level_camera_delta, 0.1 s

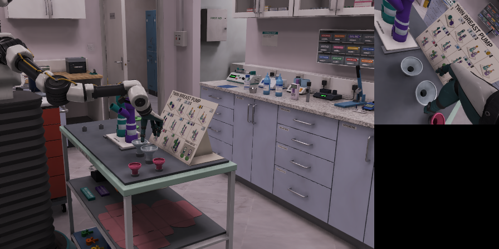R -165 479 1593, -2 100 0, 48 1 88, 95, tips 15 -8 124, 24 102 125, 6 101 126, -10 40 66, -22 39 60. Base. Camera 613, 0 26 97, 100 0 0

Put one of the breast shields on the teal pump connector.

R498520496500501498501t500500500i500500500m500500500r500500500l500500499 B500500500
